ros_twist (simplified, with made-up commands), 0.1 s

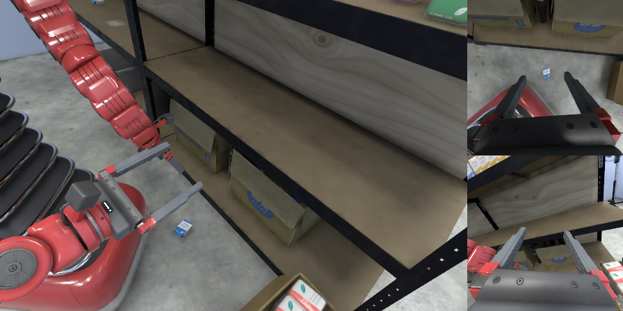R 502 -130 710, 60 80 -7, 72 -57 -39, 80. L 392 131 443, 22 33 -92, 83 -56 0, 80. Camera 595 -418 1028, 0 72 -69, 100 7 6

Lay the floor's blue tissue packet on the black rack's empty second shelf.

right_twist: {linear: {x: 0.000, y: 0.000, z: -0.052}, angular: {x: 0.00, y: 0.00, z: 0.00}}
right_gripper: {position: 0.080}
left_twist: {linear: {x: 0.003, y: 0.000, z: -0.051}, angular: {x: 0.00, y: 0.00, z: 0.00}}
left_gripper: {position: 0.080}
